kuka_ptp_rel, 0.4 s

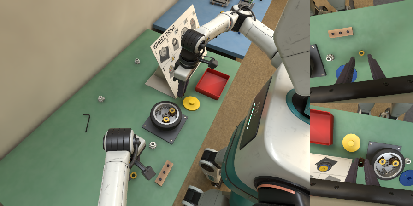R joints 91 38 -82 115 -86 97 -101, 390 -130 127, 0 1 -100, 2 100 1, 19. L joints 108 57 -108 118 -83 82 -123, 400 248 94, 0 -1 -100, 2 100 -1, 42. Torso joints 333. Base. Camera 254 344 730, 28 -49 -82, -86 -50 0

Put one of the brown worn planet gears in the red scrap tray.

R: PTP_REL {A1 -3.93, A2 19.84, A3 0.77, A4 12.12, A5 -1.87, A6 -1.49, A7 -8.04}
R: GRIP(0.0)
